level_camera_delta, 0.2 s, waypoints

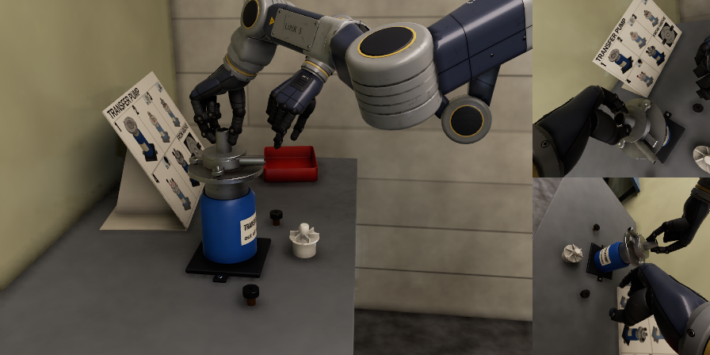R 34 346 1091, -28 94 20, -58 0 -81, 29, tips 15 17 124, 16 78 126, 6 44 74, -10 40 66, -21 39 60. L -84 291 944, 0 100 0, 83 0 -56, 19, tips 16 -28 124, 23 -63 125, 6 -62 125, -10 -40 58, -21 -39 53. Base. Camera 538, -1 37 93, 100 2 0

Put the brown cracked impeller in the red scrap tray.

R500500500500499500501t500500500i500500500m500500500r500500500l500500500 L500479500500500500485t502476492i498512496m500510496r500499499l500499499 B500500500
